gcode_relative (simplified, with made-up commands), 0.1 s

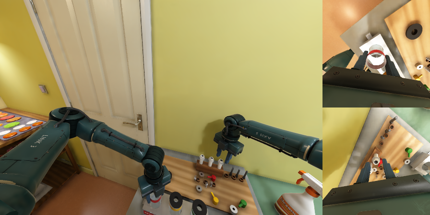R 579 -147 135, -1 0 -100, -71 -70 1, 35. L 342 127 89, 1 0 -100, 71 -71 0, 47. Base. Camera 117 28 589, 86 28 -42, 31 -95 0

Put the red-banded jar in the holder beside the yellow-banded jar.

T1 G91 G1 X-0.2 Y0.4 Z-2.7
T2 G91 G1 X0.1 Y-0.1 Z-0.4 A0.2 B-0.1 C-0.1 S43.5
